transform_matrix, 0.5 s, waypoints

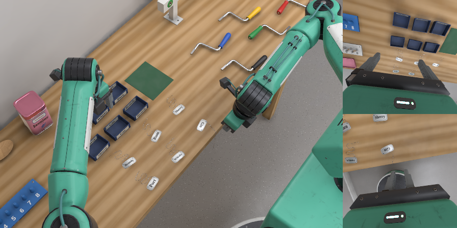R 409 -156 874, 26 -1 -96, -1 -100 1, 24. L 679 135 1003, 0 0 -100, 0 -100 0, 110. Camera 116 483 2043, 33 -40 -85, -78 -63 0
right matrix: 0.964 -0.005 0.264 0.409 -0.003 -1.000 -0.010 -0.156 0.264 0.009 -0.964 0.874; gripper: 0.024
left matrix: 1.000 0.000 -0.002 0.679 0.000 -1.000 0.001 0.135 -0.002 -0.001 -1.000 1.003; gripper: 0.110

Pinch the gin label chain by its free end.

right matrix: 0.664 -0.010 0.747 0.409 0.005 -1.000 -0.017 -0.133 0.747 0.015 -0.664 0.733
left matrix: 1.000 0.000 -0.001 0.680 0.000 -1.000 0.001 0.135 -0.001 -0.001 -1.000 1.003
